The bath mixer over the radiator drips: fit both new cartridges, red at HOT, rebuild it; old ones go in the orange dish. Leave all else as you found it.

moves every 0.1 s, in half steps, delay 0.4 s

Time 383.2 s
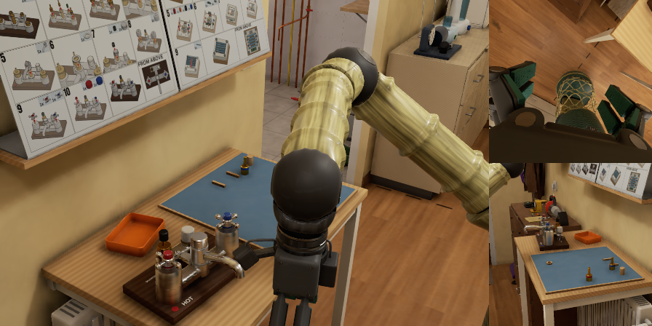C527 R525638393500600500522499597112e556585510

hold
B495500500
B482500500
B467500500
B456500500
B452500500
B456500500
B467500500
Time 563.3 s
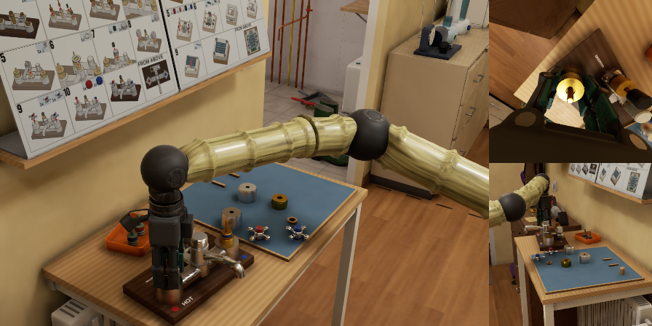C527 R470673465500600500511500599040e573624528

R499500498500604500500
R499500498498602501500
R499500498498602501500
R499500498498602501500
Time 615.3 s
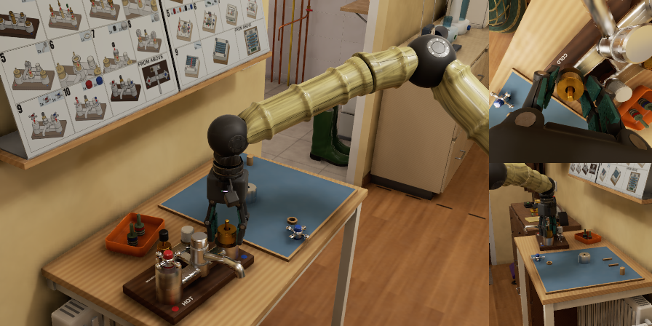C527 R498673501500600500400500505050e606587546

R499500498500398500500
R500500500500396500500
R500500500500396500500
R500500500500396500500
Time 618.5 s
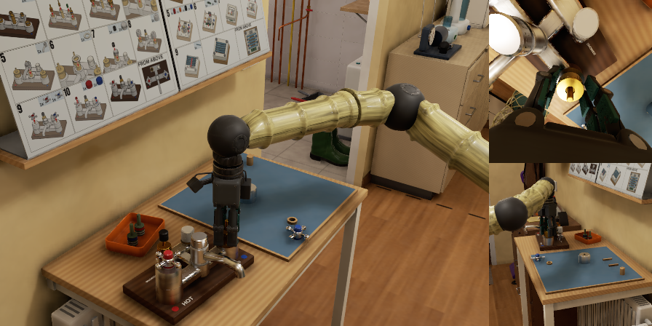C527 R498673501500600500512500599039e601620563

R499502498500604500500e502486495
R499502498500604500500
R499502498500604500500
R499502498500604500500
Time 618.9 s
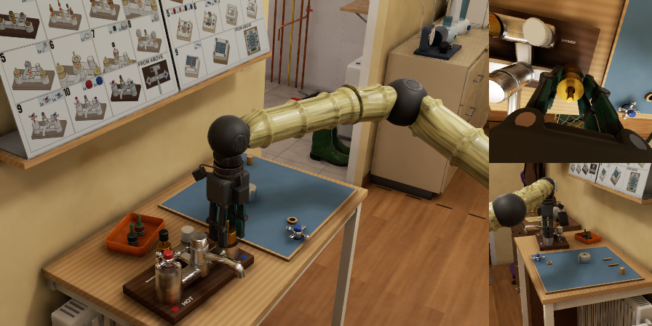C527 R498673501500600500576500565038e602616562

R499502498498604501500
R499502498498604501500
R499502498498604501500
R499502498500606500500
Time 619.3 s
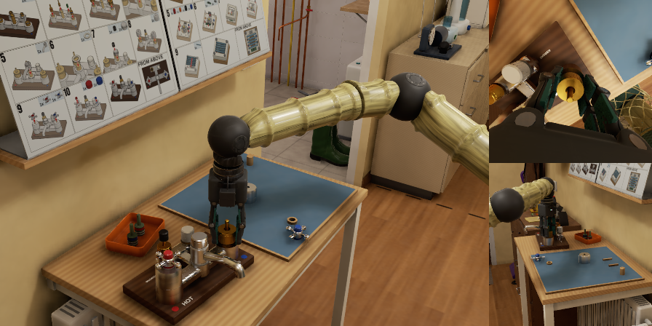C527 R498673501500600500600500491038e602612561

R499502498500604500500
R499500498498604501500
R499500498498604501500
R499500498498604501500e504478489
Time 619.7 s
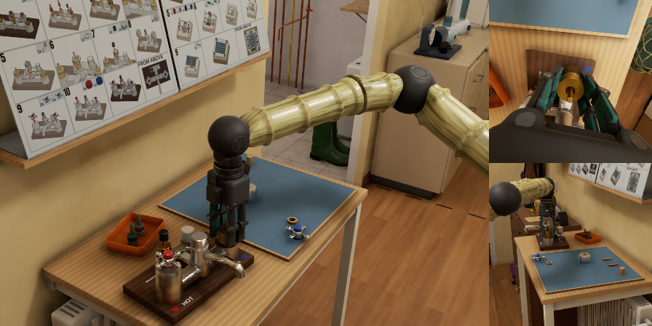C527 R498673501500600500563500423038e603607558

R499500498498604501500
R499500498498604501500
R499500498498604501500
R499500498498604501500
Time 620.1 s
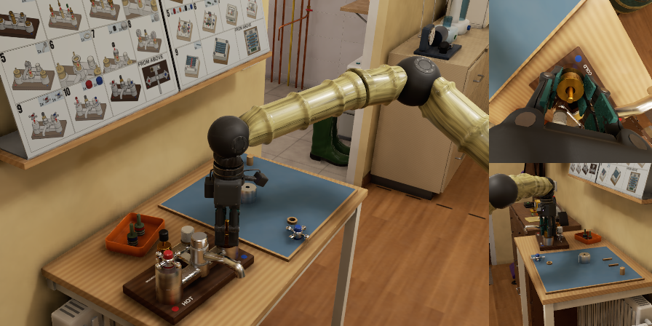C527 R498673501500600501489501401038e604600555

R499500498499604503500
R499500498499604503500
R499500498499604503500
R499500498499604503500
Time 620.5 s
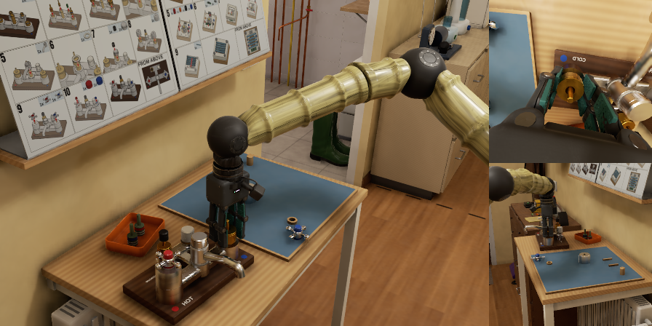C527 R498673501501600501422501438038e605594551

R500500500501596502500
R500500500501560502500
hold
hold
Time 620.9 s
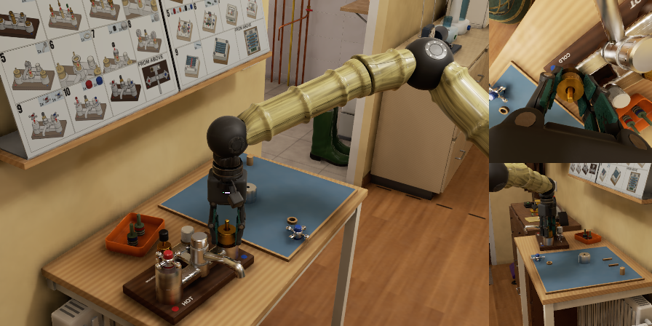C527 R498673501501600500401501512038e605587546

R500500500501500502500
R499500498501496502511
R499500498501476502500
R500498500501452502500
